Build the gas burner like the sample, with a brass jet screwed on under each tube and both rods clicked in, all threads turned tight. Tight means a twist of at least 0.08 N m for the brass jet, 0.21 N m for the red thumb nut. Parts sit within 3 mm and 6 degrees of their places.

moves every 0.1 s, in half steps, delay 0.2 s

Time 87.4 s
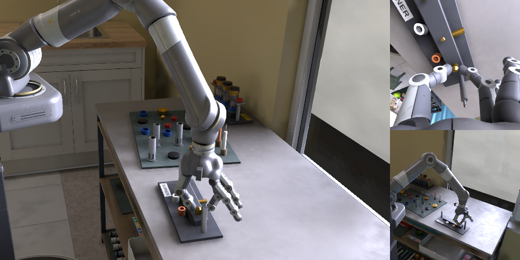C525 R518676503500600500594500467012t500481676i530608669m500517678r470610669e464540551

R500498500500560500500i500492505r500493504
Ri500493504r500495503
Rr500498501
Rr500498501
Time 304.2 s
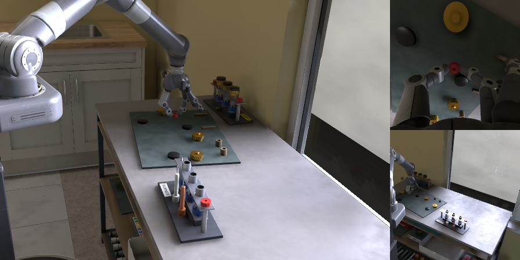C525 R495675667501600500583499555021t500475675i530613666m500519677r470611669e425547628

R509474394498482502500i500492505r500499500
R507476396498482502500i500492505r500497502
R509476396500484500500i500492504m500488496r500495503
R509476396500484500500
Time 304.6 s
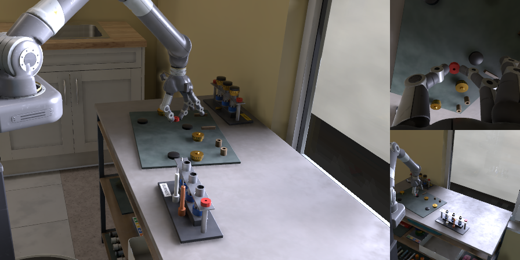C525 R497670644501600500575499566021t500475675i530604672m500519677r470608670e428534617

R509476396498484502500
R509476396498484502500i500496502r500498501
R511476396498484500500e508468449
R509476394498482500500e506472448
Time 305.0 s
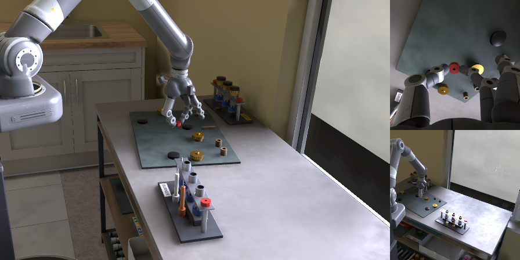C525 R499664621501600501566499575021t500475675i530598675m500519677r470603673e431524604

R509476396498482502500r500498501e509472445
R511476396500484502500e509474443
R511476396500484500500
R509476396498484500500
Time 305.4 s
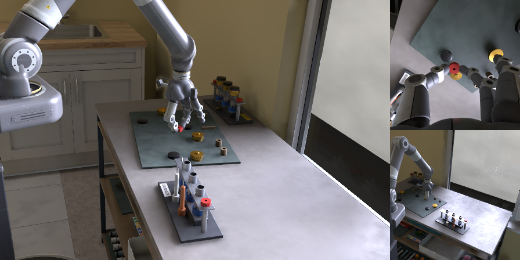C525 R501659598500600501555499583021t500475675i530595677m500519677r470601674e433518591

R509474396498484502500r500498501
R509476396500484502500
R511476396500484500500
R509476396498484500500
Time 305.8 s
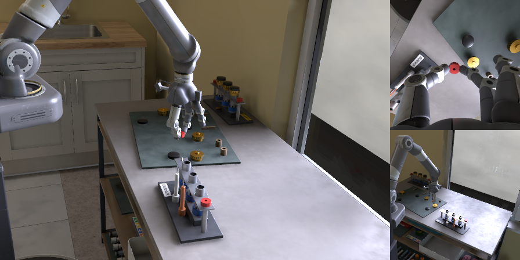C525 R503654575500600501544499590021t500475675i530595677m500519677r470600675e434513578

R509478398498484500500
R509486408500484500500
R506510440
R502530476498496500500
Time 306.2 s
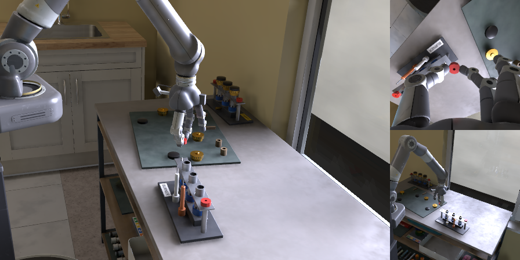C525 R505649553501600501532499595021t500475675i530595677m500519677r470599675e435511567

R500526498
hold
hold
hold
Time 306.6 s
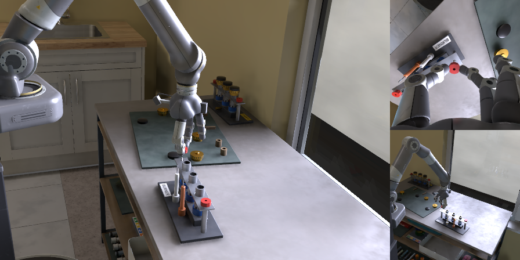C525 R505654550501600500531500595021t500475675i530595677m500519677r470599675e438513565

hold
R498504500
R496506499
R498508502
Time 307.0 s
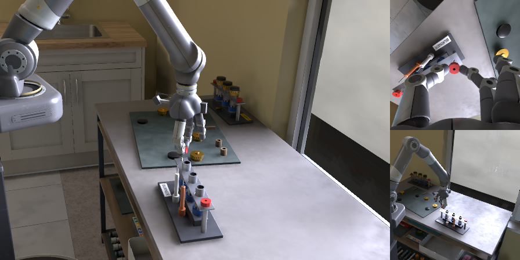C525 R505654550501600500531500595021t500475675i530595677m500519677r470599675e438513566

R500510502
R498512500
R498510500
R500510500
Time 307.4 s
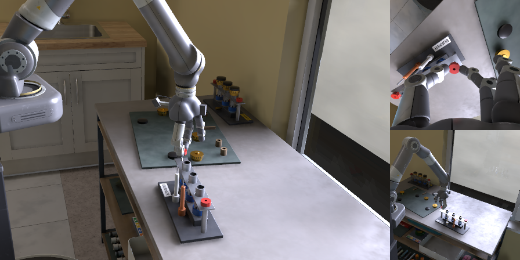C525 R505656550501600500531500595021t500475675i530595677m500519677r470599675e439514566

R500510500e509508508
R500510500
R500510500
R500510500
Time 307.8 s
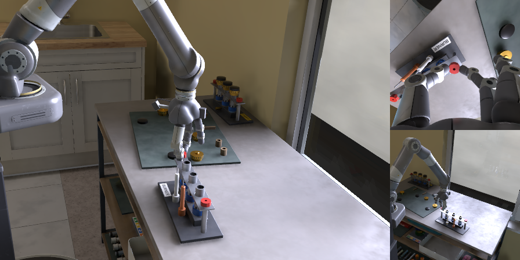C525 R505658550501600500531500595021t500475675i530595677m500519677r470599675e441515567

R500510500
hold
R500500500
R500500500
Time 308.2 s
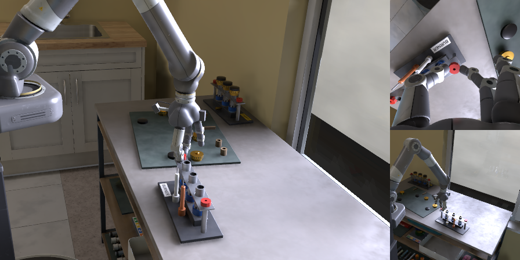C525 R505660550501600500531500595021t500475675i530595677m500520678r470599675e442516567

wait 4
R500500500500546502500m500487496r500499500
R500500498502594502500t500509497m500486495
R500502498500608500500m500485495r500499500
R500500498500602500500t500510497r500497501
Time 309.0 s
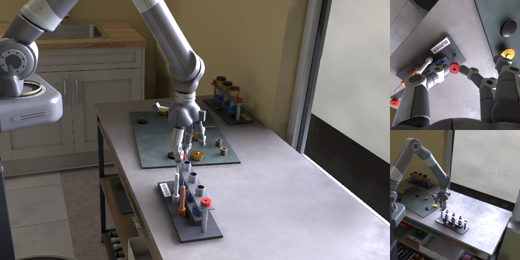C525 R505660550500600500553500585021t500475675i530595677m500520678r470599675e442517570

R500500500500562500500
R500500500500520500500
R500500500
hold
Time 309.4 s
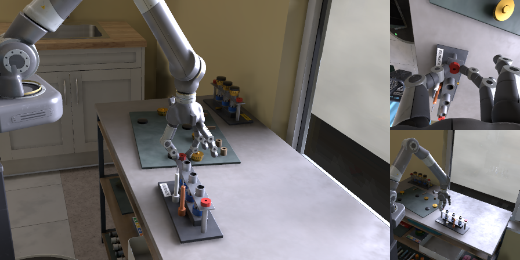C525 R505660549500600500591500541021t500475675i530595677m500519678r470596676e442519575

Rt500507498m500489496
Rt500502499m500496499
R495500503t500499500m500501500
R486500522t500498500m500502500
R477498539500502500500t500497500m500503500
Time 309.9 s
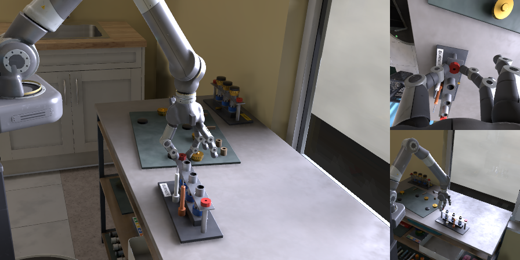C525 R505660550500600500591500541023t500474675i530595677m500521678r470596676e442518575

R470498521e481490517
R472498487t500499500i500512493m500504500r500512494e488490500
R491500470i500517491r500519489
R511500467i500520488r500522486
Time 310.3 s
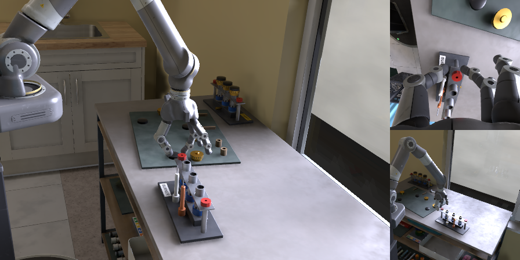C525 R499659553500600500591500540028t500472675i530596676m500524678r470597675e438516578

R514500462i500515490
R506502454i500510493
R497500457m500491498
R495500471m500486497
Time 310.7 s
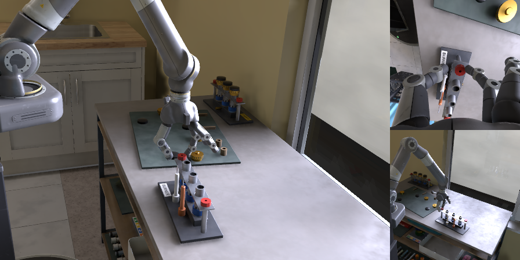C525 R501659547500600501591499541042t500472675i530617663m500537680r470618662e440517574

R516502490m500483496
R542502505m500483496
R550500514i500500499m500488497
R541500521i500502498m500500501r500502498
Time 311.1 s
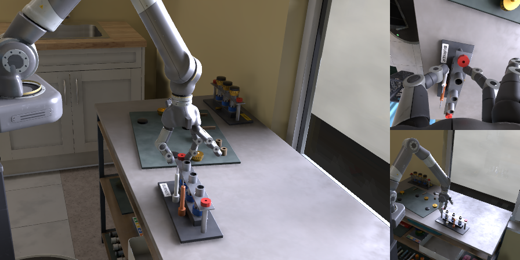C525 R505660544500600500592500540028t500472675i530620661m500523677r470619661e443519573

R514500527i500503497m500505502r500504497
R493500531i500504496m500507502r500504497
R491498541i500503498
R496500550t500504500r500501499
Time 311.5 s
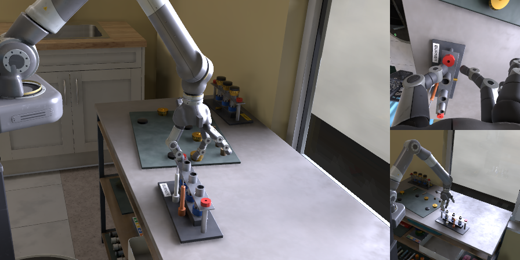C525 R509659548500600500591500541032t500469676i530622659m500524678r470623658e445521576

R504502551t500508499
R505502541t500513498
R487502516t500516497
R459500491t500515497
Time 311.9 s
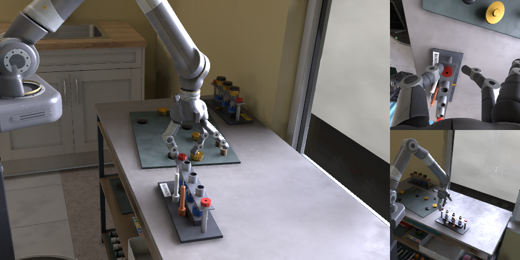C525 R508660557500600500591500540039t500464677i530624658m500526678r470624658e443520580

R449498477
R458498473t500499500
R486500471t500496501i500500499
R509500469t500495501r500501499
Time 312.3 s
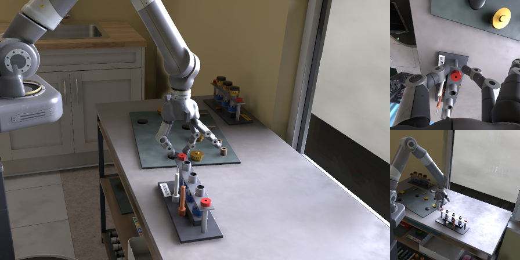C525 R499659553501600500591499540025t500477675i530624658m500526678r470624658e438516577

R512500463i500501499
R505502456m500495499e511508492
R497502459m500490498
R495502471m500485497
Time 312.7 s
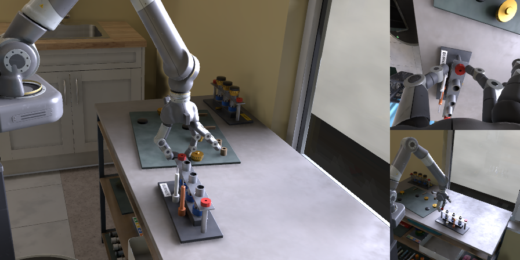C525 R501659547501600501591499541041t500473676i530625657m500537680r470625657e440517574

R516500488t500499500m500483496
R540500505m500483496
R550500516
R541502521m500502501
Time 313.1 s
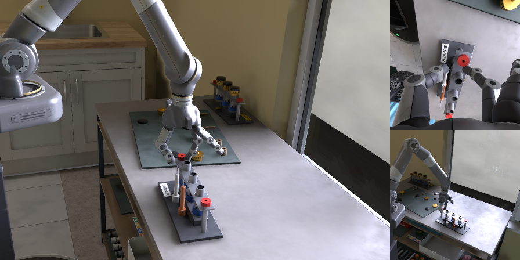C525 R505659543500600500592500540027t500472676i530625657m500522677r470625657e443519573

R516500525m500506502
R493500531
R489498543m500504501
R496500552
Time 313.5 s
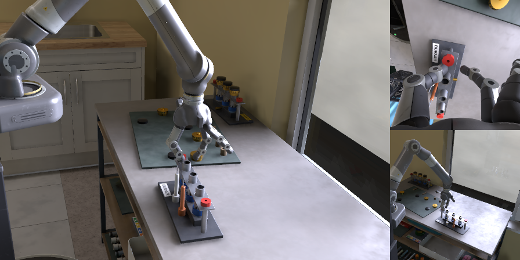C525 R509659548500600500591500541033t500468676i530625657m500524678r470625657e445521576

R504502549t500509499
R506502537t500514498
R485500516t500516497
R459500493t500515497
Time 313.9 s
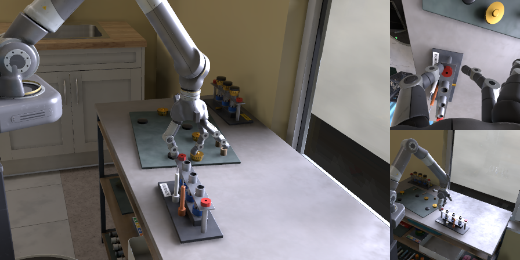C525 R508660557500600500591500540039t500464677i530625657m500526678r470625657e442520580

R449498477
R458500471t500499500
R487500469t500496501
R509500469t500495501
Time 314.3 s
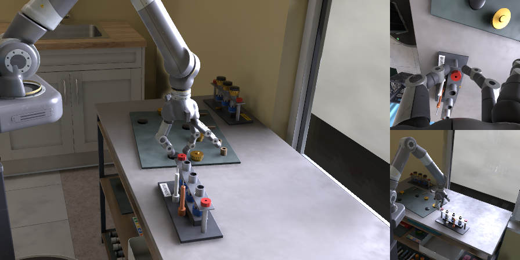C525 R499659553501600500591499540026t500477675i530625657m500526678r470625657e438516577

R514500464
R505502456m500494499
R496502461m500490498
R494500473m500486497
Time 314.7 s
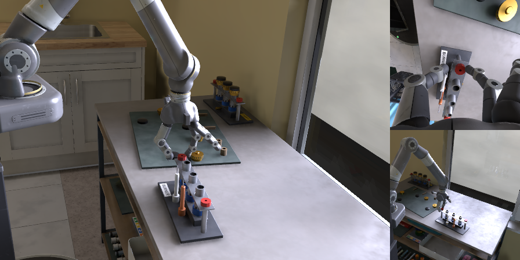C525 R501659547501600501591499541041t500473676i530625657m500537680r470625657e440517573

R516500490m500483496
R538500504m500483496e522522514
R531502507
Rm500502500
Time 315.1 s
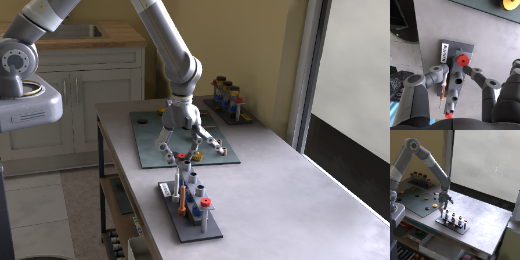C525 R505659543500600500592500540027t500472676i530625657m500522677r470625657e443519573

R500498498m500506501
Rm500506502
R504500503
R517502509
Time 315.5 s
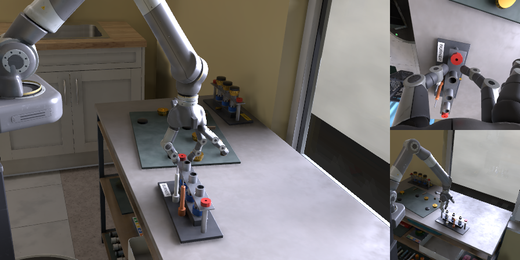C525 R506659544500600500592500540029t500472676i530625657m500524677r470625657e444520573

R528502517
R516502527
R495502532
R489500543
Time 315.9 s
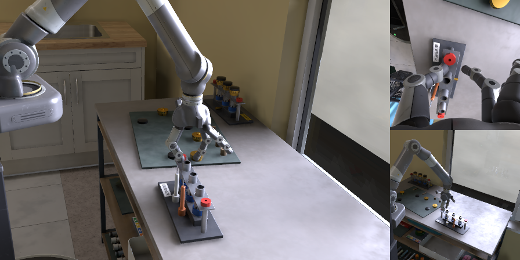C525 R510660547500600500592500540032t500471676i530625657m500526678r470625657e445521575

R496502552
R504502551t500508498
R506502539t500514498
R486500514t500516497
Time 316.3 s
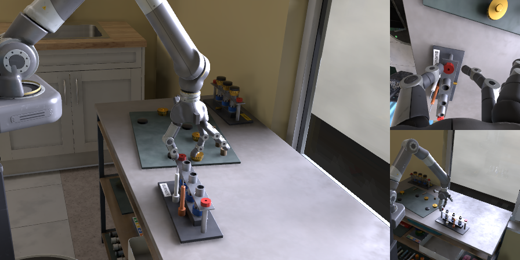C525 R508660555499600500592501540042t500461678i530625657m500526678r470625657e443521579

R459500491t500515497
R449498477
R458498471t500499500
R487500469t500496501
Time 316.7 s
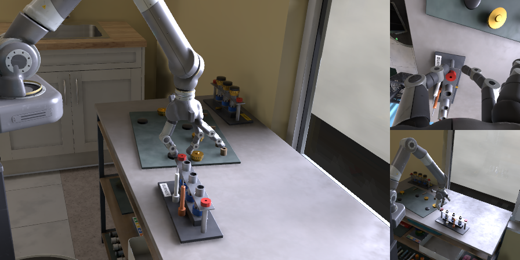C525 R501660555500600500591500540026t500477675i530625657m500526678r470625657e439517578

R509502471t500495501
R512500463
R503502456m500495499
R497502459m500490498
